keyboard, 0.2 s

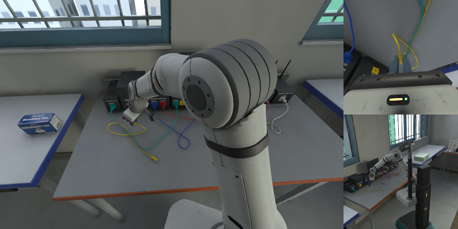R -180 523 459, -30 94 16, -49 -1 -87, 11. Base. Head 17 46. Camera 603, 0 72 70, 100 0 0

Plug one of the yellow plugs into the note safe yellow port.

> a7 f2 w20 e15 x11
